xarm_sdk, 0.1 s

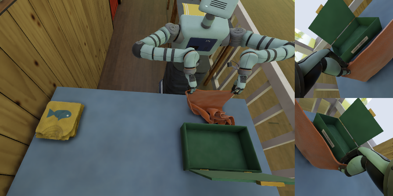R 511 -117 999, 0 0 -100, 97 25 0, 0, tips 12 35 103, 19 47 104, 4 48 105. L 503 148 1002, 0 0 -100, -100 0 0, 0, tips 12 -31 106, 17 -42 105, 2 -42 106. Base. Camera 1020 -384 1697, -53 2 -85, -4 100 5
right.set_servo_cartesian([511.5, -117.4, 999.5, -179.9, 0.0, 104.6])
right.set_gripper_position(0)
right.move_thumb(12.2, 35.3, 102.5)
right.move_index(19.3, 47.2, 104.3)
right.move_middle(4.1, 47.9, 104.7)
left.set_servo_cartesian([502.8, 147.8, 1002.2, 179.7, -0.1, -90.1])
left.set_gripper_position(0)
left.move_thumb(12.1, -31.4, 105.6)
left.move_index(17.1, -41.6, 105.3)
left.move_middle(2.2, -42.3, 105.8)
base.move(0.0, 0.0, 0.0)

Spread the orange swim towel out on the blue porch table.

right.set_servo_cartesian([510.9, -117.9, 1009.8, -181.2, 0.6, 104.1])
right.move_thumb(14.9, 50.5, 95.6)
right.move_index(16.7, 36.3, 99.4)
right.move_middle(4.2, 43.5, 102.1)
left.set_servo_cartesian([503.1, 148.1, 1012.6, 181.5, 0.0, -90.6])
left.move_thumb(15.9, -57.9, 94.0)
left.move_index(16.0, -24.7, 97.7)
left.move_middle(4.5, -34.0, 101.6)
